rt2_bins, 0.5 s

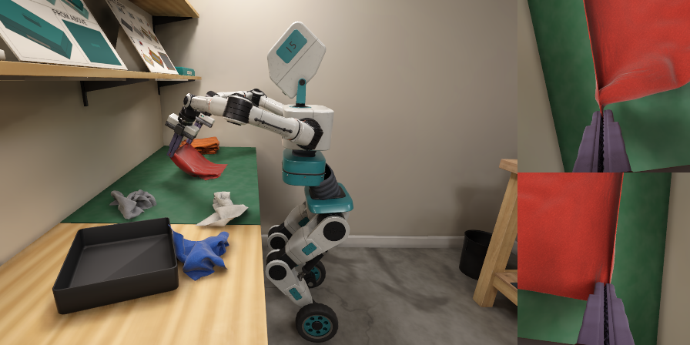R 634 -136 129, 47 15 -87, 88 0 48, 2. L 634 139 129, 47 -14 -87, -88 0 -48, 2. Base. Camera 172 1336 443, 6 -95 -31, -100 -7 2

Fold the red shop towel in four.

0 139 128 115 127 130 128 255 139 128 115 127 129 128 255 128 128 128
